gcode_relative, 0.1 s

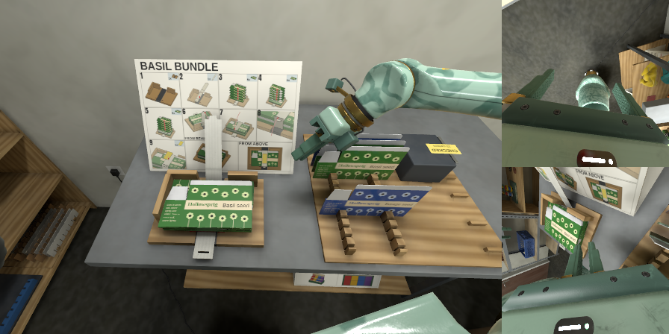R 445 -216 164, 13 61 -78, 31 -77 -55, 13. L 310 586 101, -6 -5 -100, 67 -74 0, 110. Base. Head -15 50. Camera 134 -20 538, 62 -17 -77, -26 -97 0

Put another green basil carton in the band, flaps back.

T1 G91 G1 X2.4 Y-22.2 Z10.6 A0.1 B-5.5 C5.1 S12.9
